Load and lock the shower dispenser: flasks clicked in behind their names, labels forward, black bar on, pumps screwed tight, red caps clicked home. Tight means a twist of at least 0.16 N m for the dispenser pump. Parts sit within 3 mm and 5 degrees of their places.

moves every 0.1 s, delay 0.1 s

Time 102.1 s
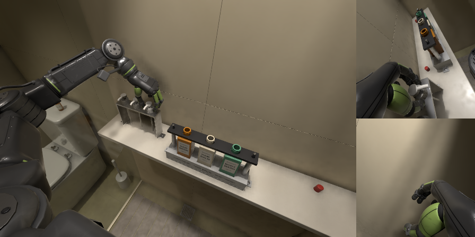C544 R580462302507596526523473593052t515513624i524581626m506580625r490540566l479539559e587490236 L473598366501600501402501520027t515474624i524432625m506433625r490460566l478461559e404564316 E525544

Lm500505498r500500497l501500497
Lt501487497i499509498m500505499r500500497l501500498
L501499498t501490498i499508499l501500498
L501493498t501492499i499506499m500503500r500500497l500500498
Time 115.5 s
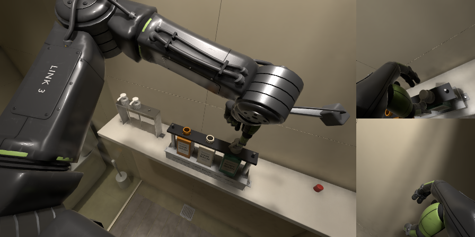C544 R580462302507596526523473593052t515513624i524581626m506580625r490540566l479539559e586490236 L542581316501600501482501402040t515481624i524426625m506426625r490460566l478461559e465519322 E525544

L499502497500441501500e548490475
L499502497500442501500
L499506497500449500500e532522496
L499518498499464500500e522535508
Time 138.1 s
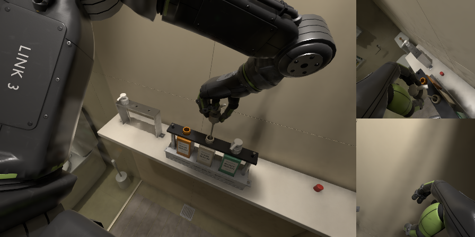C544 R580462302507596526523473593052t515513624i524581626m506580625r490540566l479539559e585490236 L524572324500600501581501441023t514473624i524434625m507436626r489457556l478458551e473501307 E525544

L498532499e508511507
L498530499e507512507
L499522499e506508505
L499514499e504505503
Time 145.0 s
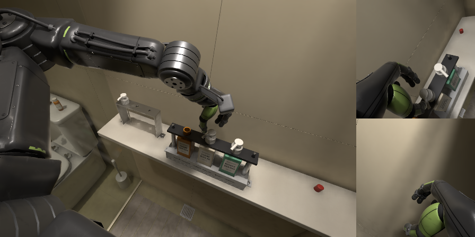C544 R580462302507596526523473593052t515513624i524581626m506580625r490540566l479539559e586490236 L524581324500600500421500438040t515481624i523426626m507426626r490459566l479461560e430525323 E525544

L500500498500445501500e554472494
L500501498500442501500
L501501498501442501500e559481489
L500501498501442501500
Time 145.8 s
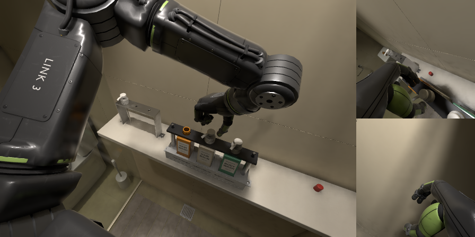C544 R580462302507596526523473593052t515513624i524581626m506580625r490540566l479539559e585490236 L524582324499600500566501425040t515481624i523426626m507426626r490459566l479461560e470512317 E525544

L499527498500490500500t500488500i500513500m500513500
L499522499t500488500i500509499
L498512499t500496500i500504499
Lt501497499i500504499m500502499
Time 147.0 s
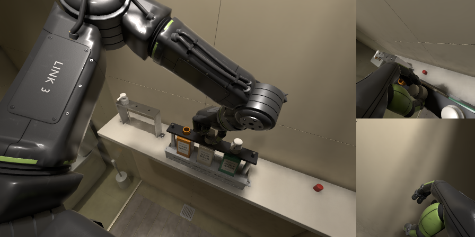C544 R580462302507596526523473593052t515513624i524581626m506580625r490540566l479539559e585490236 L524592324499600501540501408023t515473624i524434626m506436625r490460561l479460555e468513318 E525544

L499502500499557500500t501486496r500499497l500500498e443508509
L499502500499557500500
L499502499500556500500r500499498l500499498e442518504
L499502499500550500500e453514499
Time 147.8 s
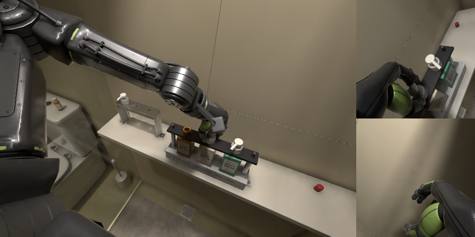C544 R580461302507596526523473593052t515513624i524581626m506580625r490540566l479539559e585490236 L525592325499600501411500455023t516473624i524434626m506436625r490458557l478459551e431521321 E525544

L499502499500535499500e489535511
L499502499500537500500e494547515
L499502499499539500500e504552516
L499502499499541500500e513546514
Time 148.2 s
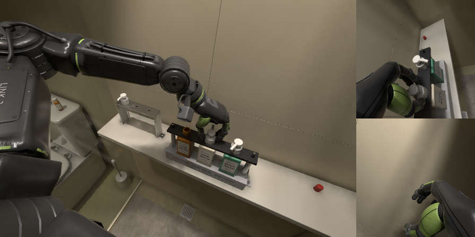C544 R580462302507596526523473593052t515513624i524581626m506580625r490540566l479539559e586490236 L525592325500600502400500505023t516473624i524434626m506436625r490458556l478458551e426534325 E525544

L499502499500547501500
L499502499500549500500
L499502499499532500500t500487497i498511497r500499500
hold
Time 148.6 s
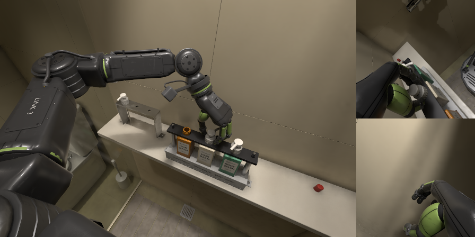C544 R580462302507596526523473593052t515513624i524581626m506580625r490540566l479539559e586490236 L525593325501600501423500564023t516473624i524434626m506436625r490458556l478458551e435549330 E525544

L498501499
L498501499501501500500
hold
hold
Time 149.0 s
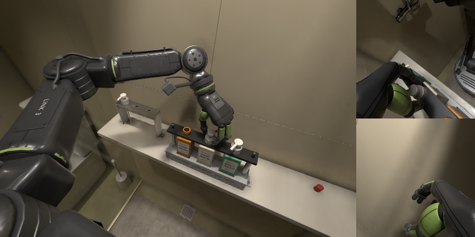C544 R580462302507596526523473593052t515513624i524581626m506580625r490540566l479539559e586490236 L525593324501600500431500572023t515473624i524434626m506436625r490457556l478458551e437550331 E525544

Lt501489497i499507498m500503499
Lt500496500i500503500m500501500
Lt500501500i500499500m500499500
Lt500503500i500497500m500497500
L499502500t500505500i500495500m500495500
L499499500t500508500i500491499m500490500r500502503l501501504
L499489499t500504500i500494499r500503504l500501503
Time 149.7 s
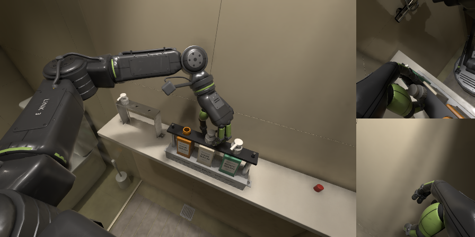C544 R580462302507596526523473593052t515513624i524581626m506580625r490540566l479539559e586490236 L525593325501600501431500573030t514476624i524431626m506433625r490457556l478458551e437550331 E525544

L500478499500498500500m500496500r500502506l501502506
L500473499500488500500t501500500l500501503
L500475498500476500500i500501500l500500503e485480494
L499485498501464500500r500500502l500500502e476476490
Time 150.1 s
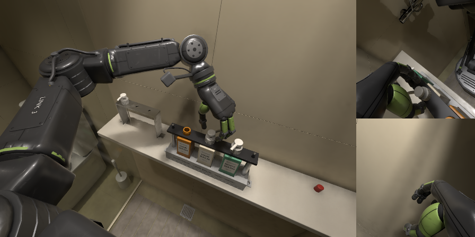C544 R580462302507596526523473593052t515513624i524581626m506580625r490540566l479539559e586490235 L525585325501600501426500567040t514481624i524425625m506425625r490460562l479461556e436547330 E525544

L498495499501456500500r500500502e474474487
L498500499500454500500r500500502e478474487
L499501498500457499500r500500502l501500501
L500501498500458499500
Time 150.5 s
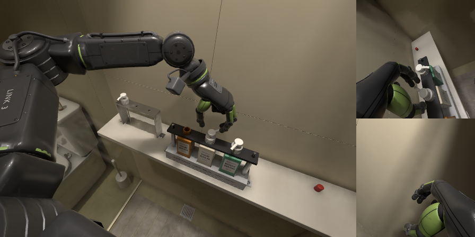C544 R580461302507596526523473593052t515513624i524581626m506580625r490540566l479539559e586490236 L524581325500600501401499515040t515481624i524426625m506426625r490460564l478461558e426536326 E525544

L501501498500458500500l500500501
L501500498500458500500e512472493
L500500498500457500500e519468493
L499500498500454500500
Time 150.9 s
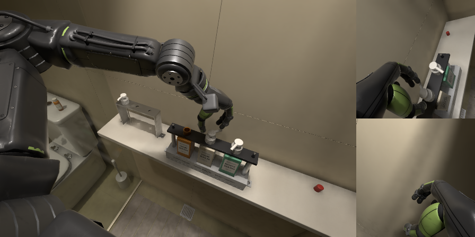C544 R580462302507596526523473593052t515513624i524581626m506580625r490540566l479539559e586490236 L524581324500600501411500455040t515481624i524426625m506426625r490460566l478461559e427526322 E525544

L500500498501451500500e541470495
L501501499501447500500
L501501499501444500500e558474490
L500501498500442500500
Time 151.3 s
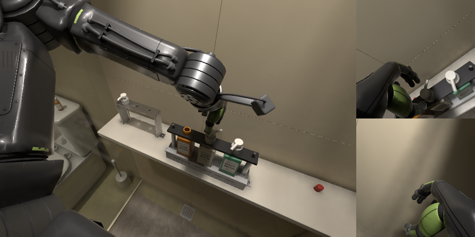C544 R580462302507596526523473593052t515513624i524581626m506580625r490540566l479539559e586490236 L524581325500600501462501407040t515481624i524426625m506426625r490460566l478461559e443514320 E525544

L500501497500442501500e556487488
L500502497500442501500
L500503497500444500500
L499513497500456500500
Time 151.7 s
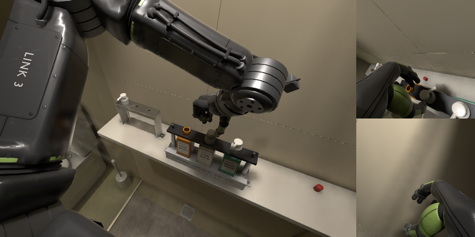C544 R580462302507596526523473593052t515513624i524581626m506580625r490540566l479539559e585490236 L524581324500600502544501410040t515481624i524426625m506426625r490460566l478461559e465508316 E525544

L499525498499472500500t500498500i500501500m500502500e523513501
L499528499499487500500t500488500i500511500m500511500
L499524499500495500500m500511500
L498515499t500490500i500510500m500507500
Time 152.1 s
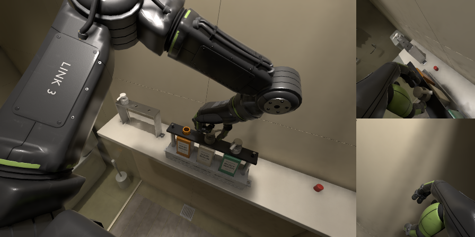C544 R580461302507596526523473593052t515513624i524581626m506580625r490540566l479539559e585490236 L524589324500600501580501440034t515478624i524429625m506429625r490460566l478461559e476513316 E525544

Lt500497499i499499500m500499500
Lt501492497i499501499m500500499r500500498l501500498
Lt502487496i498504498m500503498r500500497
L499502500500501500500l501500497
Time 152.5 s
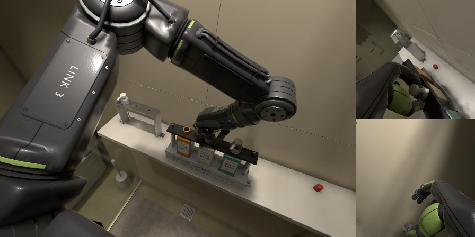C544 R580461302507596527523473593052t515513624i524581626m506580625r490540566l479539559e585490236 L524592324500600501581501441025t515474624i524433625m506434625r490460565l479461559e477515317 E525544

L498502500500515500500t502487497i499507498m500506498r500500497
L498502500500534500500r500500497l500500498
L497501501499545500500m500505499l500500498
L498501501499548500500r500500497l500499498e466493505
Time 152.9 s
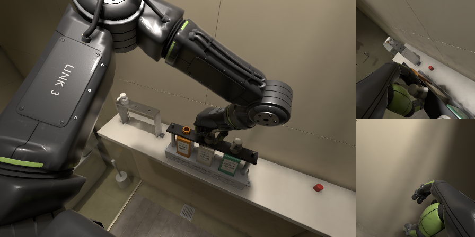C544 R580461302506596526523473593052t515513624i524581626m506580625r490540566l479539559e585490236 L524593324499600501565501424023t515472624i524433625m506435624r490460562l479461556e474514317 E525544

L498502501500548500500
L499502501500549500500t500487497r500499497l500499498e456500507
L499502501500548500500
L499502500500548499500e448509506
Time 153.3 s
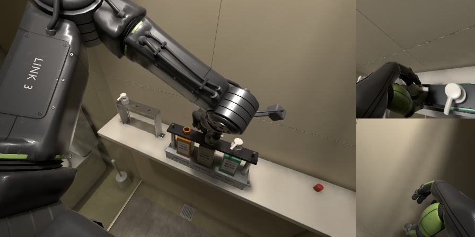C544 R580462302507596526523473593052t515513624i524581626m506580625r490540566l479539559e585490236 L524593324499600501499501400023t516473624i524433625m506436625r491460559l479460554e458513320 E525544

L499502500499548499500i499506499m500503499r499499498l500499498
L499502500499548500500
L499502500500546500500e459515500
L500502500500542499500
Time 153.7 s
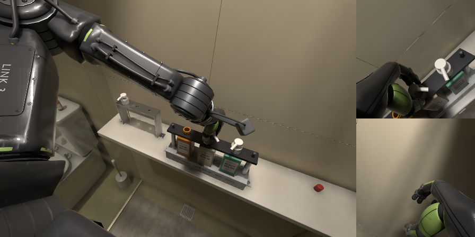C544 R580462302507596526523473593052t515513624i524581626m506580625r490540566l479539559e586490236 L524593325499600501435500424023t516472624i524433625m506435625r490458556l478458551e438519322 E525544

L500502500500535499500
L500501500500520499500
hold
L500501499500501500500
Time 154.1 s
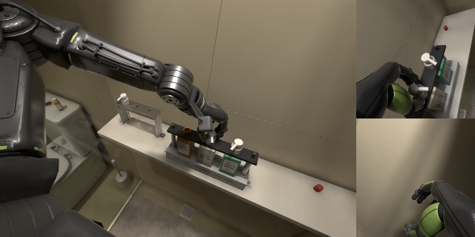C544 R580462302507596526523473593052t515513624i524581626m506580625r490540566l479539559e586490236 L524593325500600502407501464023t516472624i524433625m506435625r490458556l478458551e429523322 E525544

hold
L500502499500502500500t500485496i499509498m500506498r500499500
L500502499500509500500t499487496i499508498m500505498
L500502499500515500500t499485496i499509498
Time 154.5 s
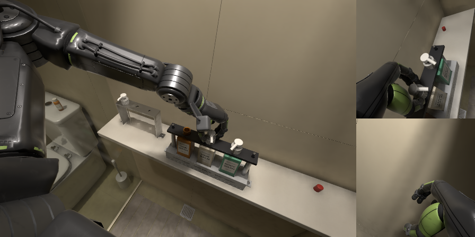C544 R580462302507596526523473593052t515513624i524581626m506580625r490540566l479539559e586490236 L524593325501600502406501466023t516472624i524433625m506435625r490458556l478458551e428524322 E525544

L500502499499518500500t500483495i499510498m500506498r500499500
L500501499499519501500t501481494i499511497m500508497
L500501499500520500500t501480494i498512497
L500502499500520500500t501483495i498510497m500507498
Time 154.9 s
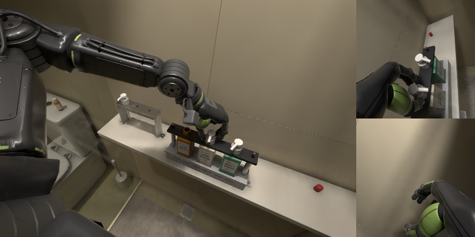C544 R580462302507596526523473593052t515513624i524581626m506580625r490540566l479539559e586490236 L525593325500600501401500489022t515472624i524433625m506435625r490457556l478458551e427528323 E525544

L500501499500519500500t500486497i498508498m501504499
L500501499500519500500t500484495i499509497m501505498
L500502498500520500500t499482495i499511497m500506498e506511505
L500502498500520500500t498480493i499513496m500508497
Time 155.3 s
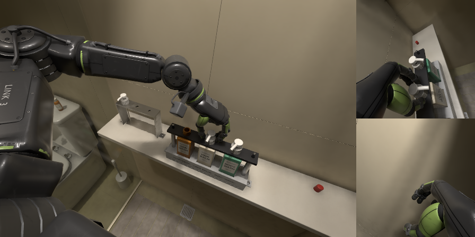C544 R580462302507596526523473593052t515513624i524581626m506580625r490540566l479539559e586490236 L525593325501600501402501517023t517472624i523432625m506436625r490457556l478458551e427535325 E525544

L500501497500519501500m500507497
L499501497500519501500
L499501497500520500500
L499501497500519500500
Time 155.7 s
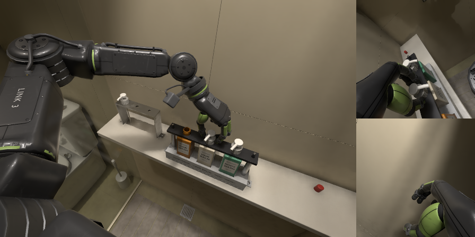C544 R580462302507596526523473593052t515513624i524581626m506580625r490540566l479539559e586490235 L525593325500600501410500544022t518471624i524432625m506436624r490457556l478458551e430539327 E525544

L499501497500514500500t495480493
L499501497500510501500
L499501497500508501500t493481493m501506498
L499500499500498500500
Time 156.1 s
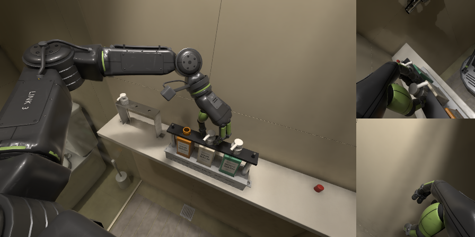C544 R580462302507596526523473593052t515513624i524581626m506580625r490540566l479539559e586490235 L525593325501600501421500561022t519471624i524432625m505437624r490457556l478458551e434542329 E525544

L499500499t492481493
hold
hold
hold
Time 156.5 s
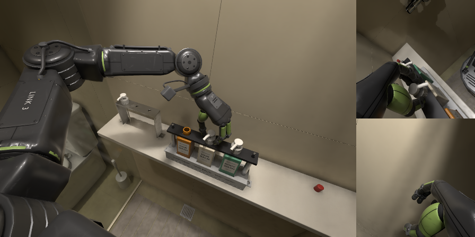C544 R580461302507596526523473593052t515513624i524581626m506580625r490540566l479539559e586490235 L525593325501600500419501559022t518471624i524432625m506436625r490457556l478458551e433542329 E525544

Lt494487496i499509498m500505498
Lt498496499i500503499m500501499
Lt500501500i500499500m500499500
Lt500503500i500497500m500496500
Lt499506500i500495500m500493500
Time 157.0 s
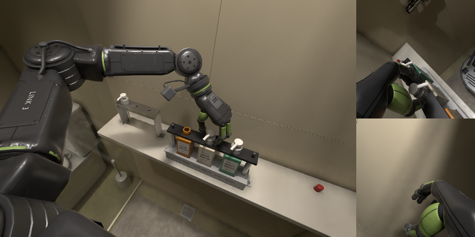C544 R580462302507596526523473593052t515513624i524581626m506580625r490540566l479539559e586490236 L525593325501600500419501559024t519472624i525431625m505435625r490457556l478458551e433542329 E525544

Lt498508500i499493500m501491500r500500503l500501501
Lt498506500i499497500r500501504l501502505
L500501499t498503500r500502507l500502504
Lr500501504
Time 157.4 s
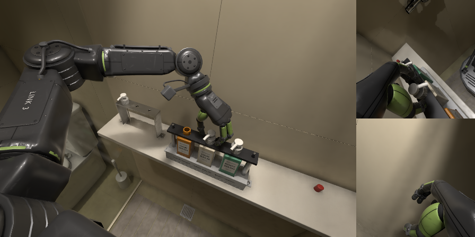C544 R580462302507596526523473593052t515513624i524581626m506580625r490540566l479539559e586490236 L525593325501600500420500560039t517480624i524425625m506426625r490457558l478459552e434542329 E525544

Lt499501500r500500503l501502503
Lr500500502l501501503
hold
L500500498r500500502
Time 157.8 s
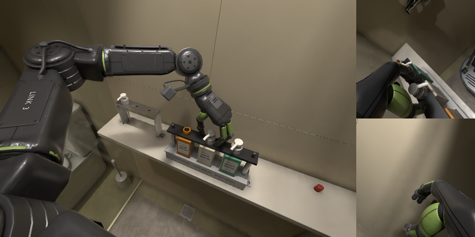C544 R580462302507596526523473593052t515513624i524581626m506580625r490540566l479539559e586490236 L525593325501600500420500560040t516481624i524426625m506425625r490458563l479462557e434542329 E525544

L501500498r500501501l500500501
Lr500501501
Lr500501501l500500501
Ll500499501
hold
L500497498
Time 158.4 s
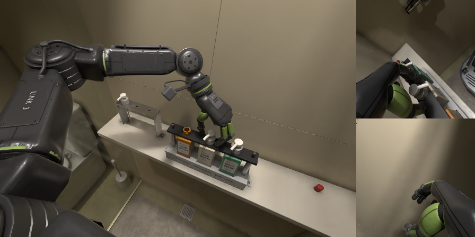C544 R580462302507596526523473593052t515513624i524581626m506580625r490540566l479539559e586490236 L525593325501600500420500560041t516481624i524426625m506425625r490460566l479462559e434542329 E525544

L500489498
L498479500
L495468502500499500500e496486496
L484469509500495500500e487485493
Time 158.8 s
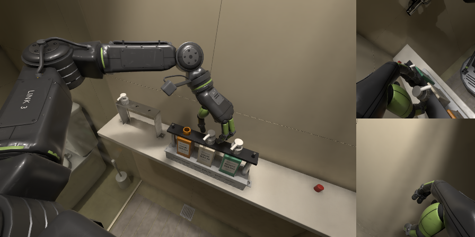C544 R580462302507596526523473593052t515513624i524581626m506580625r490540566l479539559e586490236 L525588325501600500420501560041t516481624i524426625m506425625r490460566l479461559e434540329 E525544

L470479519500491500500e471492489
L457491527500487500500t499501500i500499500m500499500e461501486
L449497531500484500500e457506483
L446500533500484500500e460508482
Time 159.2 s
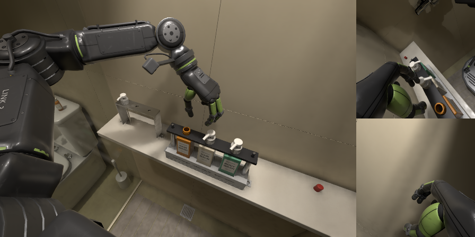C544 R580462302507596526523473593052t515513624i524581626m506580625r490540566l479539559e585490236 L513578333501600501413501549041t516481624i524425625m506425625r490460566l479461559e422537324 E525544

L446501534500483500500e462509480
L447501534500483501500e468509481
L448501534500483501500e473509482
L448501534501484501500e477508483
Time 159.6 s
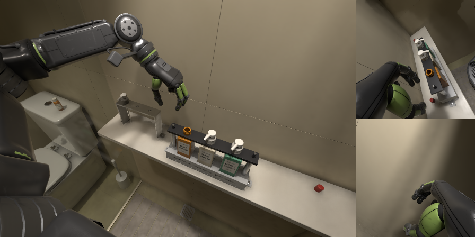C544 R580462302507596526523473593052t515513624i524581626m506580625r490540566l479539559e586490236 L490578347502600500403502526042t515482624i524425625m507424625r490460566l479461559e406541316 E525544

L448501533501484501500e481505484
L447500533500483501500
L448500533500483500500
L448501533500484500500
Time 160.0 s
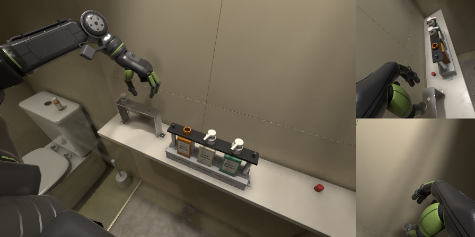C544 R580461302507596526523473593052t515513624i524581626m506580625r490540566l479539559e586490236 L467578362501600501400501501042t515482624i524425625m507424625r490460566l479461559e397544309 E525544

L450502532500484501500
L461508525501487501500
L480518513501493501500
L494519504
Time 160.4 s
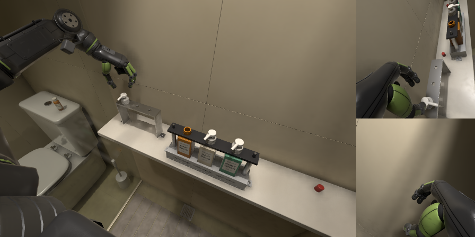C544 R580461302507596526523473593052t515513624i524581626m506580625r490540566l479539559e586490236 L447579376502600501402502479042t515482624i524425625m507424625r490460566l479461559e394547306 E525544

L500511500
L501503498
L501501498
hold
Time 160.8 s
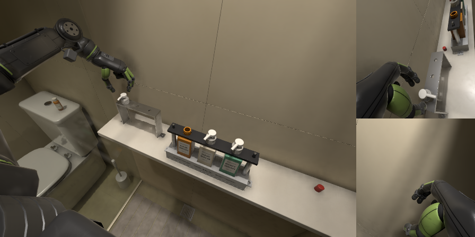C544 R581461302507596526523473593052t515513624i524581626m506580625r490540566l479539559e586490236 L445585377501600501403501477042t515482624i524425625m507424625r490460566l479461559e394549306 E525544

hold
hold
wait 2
L502499498
hold
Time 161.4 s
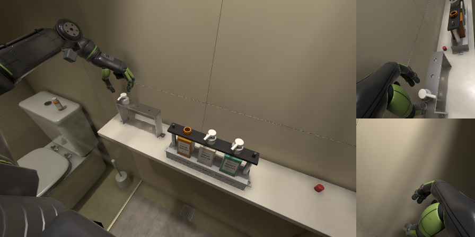C544 R580461302507596526523473593052t515513624i524581626m506580625r490540566l479539559e586490236 L445585377501600501403501477042t515482624i524425625m507424625r490460566l479461559e394549306 E525544

hold
hold
L501506501
L502512503500499500500
L502517502e501498500
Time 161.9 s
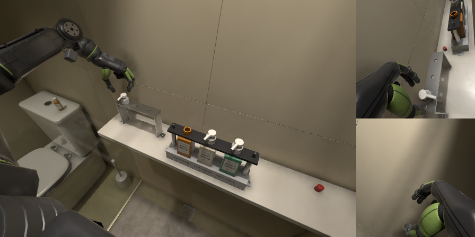C544 R580461302507596526523473593052t515513624i524581626m506580625r490540566l479539559e586490236 L445585378501600501403501477042t515482624i524425625m507424625r490460566l479461559e394549306 E525544

L501520500
L501520499
L500519498t500495500i500506500m500505500
L500513499t500489500i500512500m500511500
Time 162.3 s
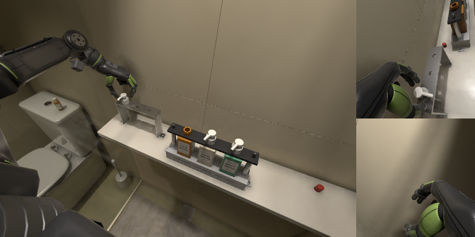C544 R580461302507596526523473593052t515513624i524581626m506580625r490540566l479539559e586490236 L446593379501600501403501476042t515482624i524425625m507424625r490460566l479461559e394549306 E525544

L500509498t500489500i500512500m500511500
L501504499t500490500i500505500m500510500
Lt500503500i500500499m500504500
Lt501498499i499504499m500500499
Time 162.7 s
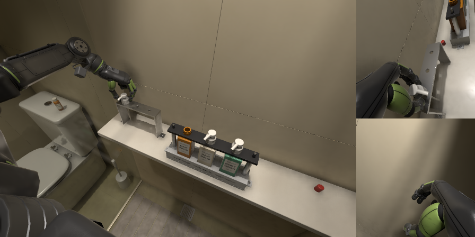C544 R580461302507596526523473593052t515513624i524581626m506580625r490540566l479539559e586490236 L446597379501600501403501476025t515474625i524434626m507435625r490460566l479461559e394550306 E525544

Lt501491498i499507499m500502499r500500498l500500498
Lt501487497i499507499m500503499r500500497l501500497
L500501498t501487497
L500500498t501485496i499508497m499504498r500500497l501499497
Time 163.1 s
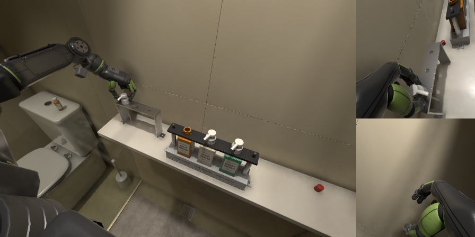C544 R580461302507596526523473593052t515513624i524581626m506580625r490540566l479539559e586490236 L446597379501600501403501476024t515475624i524435626m507436625r490460564l479461558e394550306 E525544

L500494498t502484496i499509497m499505498r500500497
L501486499t502485496l500500498
L501472499r500500497l500500498
L501460498l500500498
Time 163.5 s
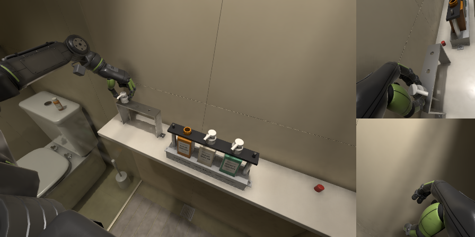C544 R580461302507596526523473593052t515513624i524581626m506580625r490540566l479539559e586490236 L446595379501600501403501476023t514474624i524435625m506436625r490460561l479460555e394550306 E525544

L501452498
L500451498r500499498l500499498
L501452498
L503453497500498500500e509481505
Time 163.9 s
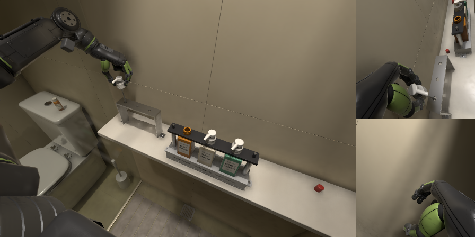C544 R581461302507596526523473593052t515513624i524581626m506580625r490540566l479539559e586490236 L446576378501600501403501476023t514473624i524435625m506436625r490460558l479460553e396546307 E525544

L507460494500492500500r499499499l500499499
L513467489500486500500
L521479482500478501500
L528488477500470501500r500499499
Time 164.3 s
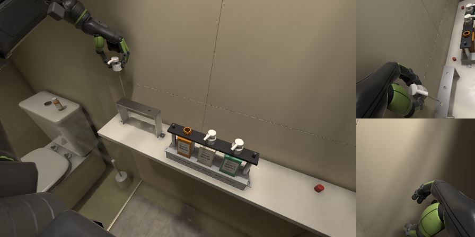C544 R580462302507596526523473593052t515513624i524581626m506580625r490540566l479539559e586490235 L448558376501600501406501466023t514473624i524435625m506436625r490458557l478458551e397540307 E525544

L534495473500465500500
L537500472500462499500
L538502471500461499500e504487500
L538502471500461499500
